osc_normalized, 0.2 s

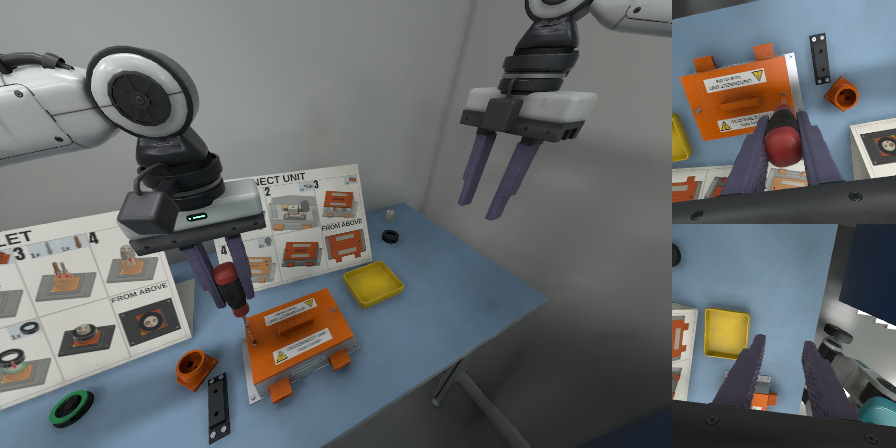R 450 -299 1158, 0 -1 -100, -95 -30 0, 42. L 395 107 1070, 2 0 -100, -26 97 -1, 29. Base. Camera 157 -12 1345, 82 -12 -57, -14 -99 0

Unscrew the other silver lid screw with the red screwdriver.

[0.000, 0.000, 0.000, 0.000, 0.000, 0.000, 0.35, 0.003, -0.004, 0.000, -0.004, 0.013, 0.716, 1.00, 0.000, 0.000, 0.000]
